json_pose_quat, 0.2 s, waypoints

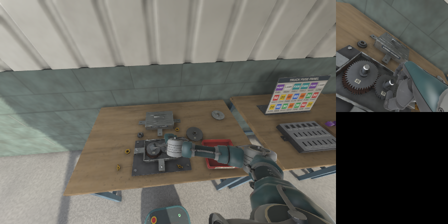R 465 -54 893, 2 8 -100, 100 -6 2, 28, tips 16 17 107, 16 76 108, 6 43 74, -10 40 66, -21 39 59. Base. Head -8 47. Camera 131 -16 1568, 68 -9 -73, -14 -99 0
{"arm": {"position": [0.465, -0.054, 0.893], "rotation": [0.023, -0.727, -0.685, -0.037], "gripper": 0.028, "thumb": [0.016, 0.017, 0.107], "index": [0.016, 0.076, 0.108], "middle": [0.006, 0.043, 0.074], "ring": [-0.010, 0.040, 0.066], "little": [-0.021, 0.039, 0.059]}, "base": [0.000, 0.000, 0.000], "head": [-0.141, 0.819]}

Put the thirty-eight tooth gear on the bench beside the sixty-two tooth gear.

{"arm": {"position": [0.465, -0.054, 0.881], "rotation": [0.023, -0.727, -0.685, -0.036], "index": [0.016, 0.077, 0.107], "middle": [0.006, 0.044, 0.074], "ring": [-0.010, 0.041, 0.066], "little": [-0.021, 0.039, 0.060]}, "base": [0.000, 0.000, 0.001]}
